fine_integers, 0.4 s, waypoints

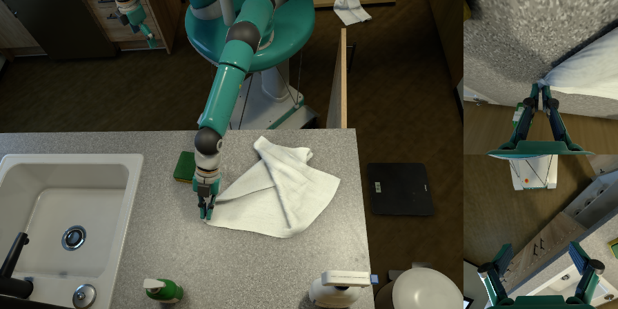R 436 59 1077, 0 0 -100, 0 100 0, 96. L 645 589 898, 47 27 -84, -63 77 -11, 5. Camera 701 983 1821, -22 -46 -86, -75 64 -15
43568,5910,107738,1,-31405,-1,9598,64495,58943,89796,-9014,24057,1220,523

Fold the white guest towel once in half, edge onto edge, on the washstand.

43514,5908,107758,1,-31411,-1,9600,64730,58705,89736,-8942,24004,1171,661
